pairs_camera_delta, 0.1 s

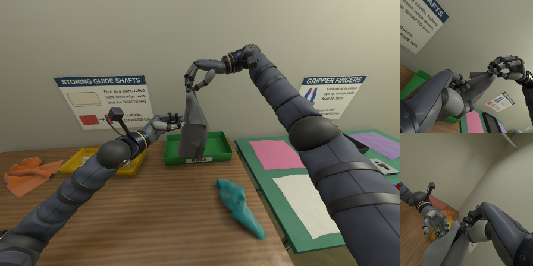R -30 -154 471, -57 73 38, -82 -45 -35, 0, tips 16 46 122, 23 57 126, 4 52 124, -13 49 121, -28 50 110. L -68 -43 474, 94 -15 30, 33 52 -78, 32, tips 15 -24 124, 21 -70 125, 4 -72 125, -13 -72 122, -28 -74 110. Base. Head 0 34. Camera 1386, 0 -83 -56

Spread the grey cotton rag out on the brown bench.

R: position x=+0 y=+0 z=+0 thumb thumb_x=+3 thumb_y=+24 thumb_z=-13 index index_x=-3 index_y=-19 index_z=-8 middle middle_x=+1 middle_y=-6 middle_z=-3 ring ring_x=+0 ring_y=+1 ring_z=+0 little little_x=+0 little_y=+0 little_z=+0 | L: position x=+12 y=-2 z=+2 rotation rx=+0.3 ry=-2.9 rz=-1.9 grip=+1 thumb thumb_x=+0 thumb_y=+1 thumb_z=+0 index index_x=+0 index_y=+0 index_z=+0 middle middle_x=+0 middle_y=+1 middle_z=+0 ring ring_x=+0 ring_y=+0 ring_z=+0 little little_x=+0 little_y=+1 little_z=+0 | base forward=+0 left=+0 turn_left=+0.0 | head pan=+0.0 tilt=+0.1
